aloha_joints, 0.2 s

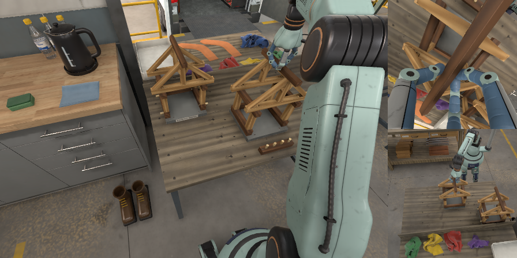R joints 29 37 53 -1 80 -119, 542 -317 1119, 1 -9 -100, -1 100 -9, 16, tips 0 -23 146, 7 10 142, -7 10 142. Torso joints 283. Base. Head -17 53. Camera 43 188 1526, 58 -18 -80, -30 -96 0
[0.510, 0.654, 0.919, -0.009, 1.404, -2.080, 0.11, 0.000, -0.023, 0.146, 0.007, 0.010, 0.142, -0.007, 0.010, 0.142, 0.283, 0.000, 0.000, 0.000, -0.300, 0.920]

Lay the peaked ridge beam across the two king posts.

[0.510, 0.654, 0.920, -0.010, 1.404, -2.080, 0.01, 0.000, -0.018, 0.144, 0.011, 0.009, 0.143, -0.011, 0.009, 0.143, 0.283, 0.000, 0.000, 0.000, -0.299, 0.920]
